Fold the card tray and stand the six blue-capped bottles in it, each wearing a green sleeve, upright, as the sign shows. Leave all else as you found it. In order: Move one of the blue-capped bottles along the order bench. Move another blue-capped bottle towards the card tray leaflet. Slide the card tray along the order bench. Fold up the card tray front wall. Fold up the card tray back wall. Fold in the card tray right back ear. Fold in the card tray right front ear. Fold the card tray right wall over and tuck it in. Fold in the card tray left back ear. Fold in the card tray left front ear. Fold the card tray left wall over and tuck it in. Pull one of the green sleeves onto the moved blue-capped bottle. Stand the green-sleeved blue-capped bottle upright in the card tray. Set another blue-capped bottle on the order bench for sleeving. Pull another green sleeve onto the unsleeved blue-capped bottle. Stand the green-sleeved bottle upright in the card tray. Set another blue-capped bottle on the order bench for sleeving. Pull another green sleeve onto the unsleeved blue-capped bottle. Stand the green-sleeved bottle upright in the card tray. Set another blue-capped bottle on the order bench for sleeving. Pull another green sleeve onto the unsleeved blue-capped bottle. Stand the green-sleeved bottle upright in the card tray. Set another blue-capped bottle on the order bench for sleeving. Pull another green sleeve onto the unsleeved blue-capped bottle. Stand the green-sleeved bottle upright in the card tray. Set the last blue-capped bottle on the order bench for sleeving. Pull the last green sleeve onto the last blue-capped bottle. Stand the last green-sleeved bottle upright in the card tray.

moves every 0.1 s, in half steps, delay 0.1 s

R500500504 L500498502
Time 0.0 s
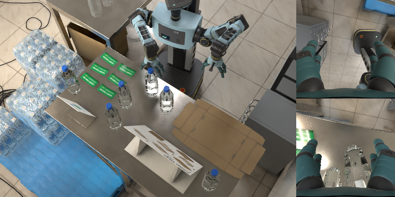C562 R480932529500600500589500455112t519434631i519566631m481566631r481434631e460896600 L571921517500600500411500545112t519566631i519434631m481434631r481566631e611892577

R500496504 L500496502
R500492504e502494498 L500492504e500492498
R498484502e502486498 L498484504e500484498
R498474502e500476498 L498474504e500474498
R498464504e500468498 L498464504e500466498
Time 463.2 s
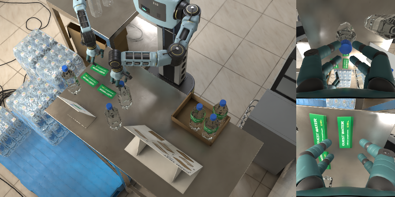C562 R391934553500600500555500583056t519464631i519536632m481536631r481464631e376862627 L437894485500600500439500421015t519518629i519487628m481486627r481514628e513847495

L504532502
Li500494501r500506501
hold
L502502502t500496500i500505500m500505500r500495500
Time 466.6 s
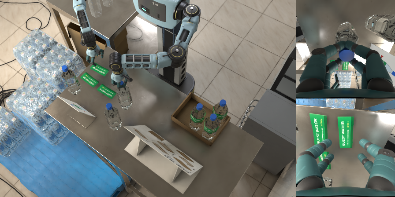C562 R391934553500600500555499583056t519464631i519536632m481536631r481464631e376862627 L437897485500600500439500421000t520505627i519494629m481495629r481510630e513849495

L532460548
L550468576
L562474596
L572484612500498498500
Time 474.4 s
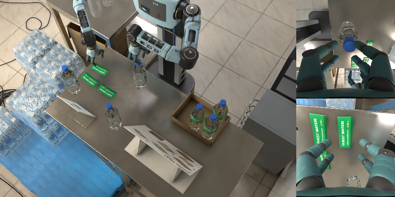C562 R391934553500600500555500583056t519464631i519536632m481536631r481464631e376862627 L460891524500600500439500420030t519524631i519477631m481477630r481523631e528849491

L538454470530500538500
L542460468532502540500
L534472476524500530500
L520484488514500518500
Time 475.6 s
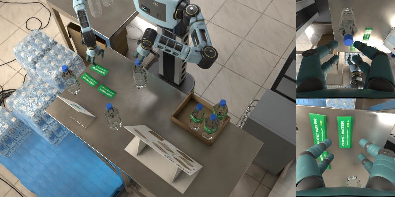C562 R391934553500600500555500583056t519464631i519536632m481536631r481464631e376862627 L467881519475595518439500420030t519524631i519477631m481477630r481523631e551851492

R502530500
R504562500
R506590498500498500500 L502500500
R506598498
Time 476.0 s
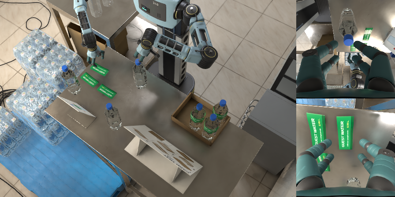C562 R391939553500600501555499583056t519464631i519536632m481536631r481464631e377864626 L466881519475595518439500420030t519524631i519477631m481477630r481523631e551851492

R506596500
R504590502
R502570502
R502552502
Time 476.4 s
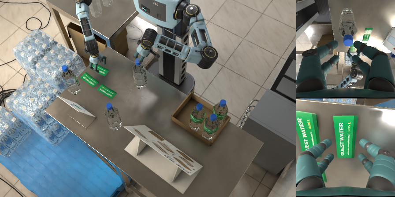C562 R392954553501600501555499584056t519464631i519536632m481536631r481464631e379870623 L466881519475595518439500420030t519524631i519477631m481477630r481523631e551851492

R502536502
R502528502m500499500r500501500
R502518502t500503500i500496500m500496500r500504500
Ri500497500m500497500r500502500
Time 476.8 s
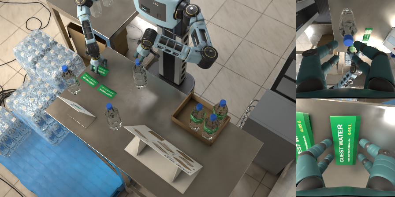C562 R392960553500600501555499584056t519464631i519536632m481536631r481465631e380873622 L467881519475595518439500420030t519524631i519477631m481477630r481523631e551851492

Ri500496500m500496500r500504500
R504500506t500503499i500496499m500496499r500504499
R520500526500502500500
R538500548500504500500t500502500m500498500r500502500
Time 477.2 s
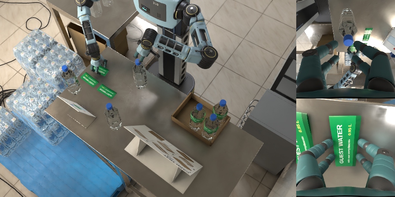C562 R392961553500600500555500584048t519468631i519532631m481531631r481469631e380873621 L467881519475595518439500420030t519524631i519477631m481477630r481523631e551851492

R552500568500506500500t500499500i500502500m500502500r500498500
R558498576500506500500t500498501m500503501r500497501
R546498560r500496500
Rr500498500
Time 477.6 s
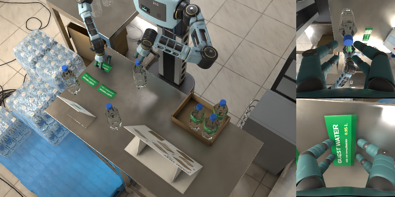C562 R400961564500600500557500582050t519467631i519533631m481533631r481467631e379873630 L467881519475595518439500421030t519524631i519477631m481477630r481523631e551851492

hold
hold
hold
R502500502
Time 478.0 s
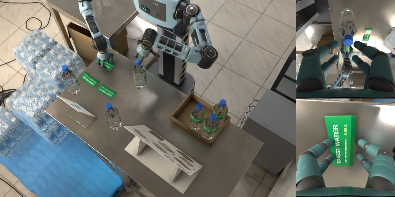C562 R402961566500600500558500582050t519467631i519533631m481533631r481466631e379873631 L466881519475595518439500420030t519524631i519477631m481477630r481523631e551851492

hold
R514500518500502500500
R532500542500504500500t499501499
R548500564498506500500
R558500576498508500500
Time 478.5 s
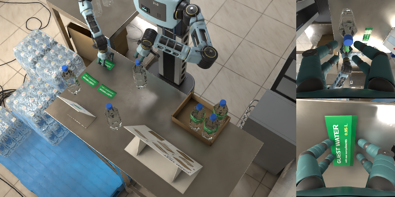C562 R403961567500600500558500581050t519467631i519533631m481533631r481466631e379873632 L466881519475595518439500420030t519524631i519477631m481477630r481523631e551851492

R552500568
R540500552t501499501
R524500530502526500500
R512500516502560500500
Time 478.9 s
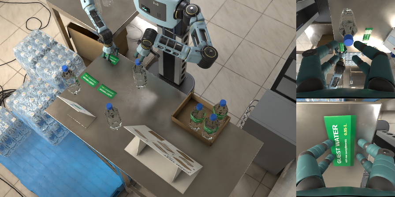C562 R411961579500600499561501579050t518467631i519533631m481533631r481466631e380872640 L467881519475595518439500420030t519524631i519477631m481477630r481523631e551851492

R506500506502590500500
R504500502500608500500t500501500
R502500502500614500500
R502500502500616500500
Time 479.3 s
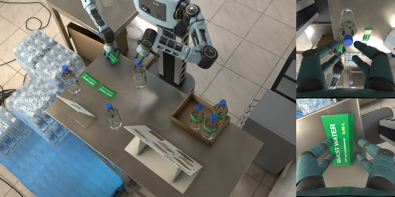C562 R412961580499600500586500551050t519467631i519533631m481533631r481466631e380873641 L466881519475595518439500420030t519524631i519477631m481477630r481523631e551851492

R500500502500618500500
R500500500500618500500e504508506
R502500500498618500500
R502500500498616500500
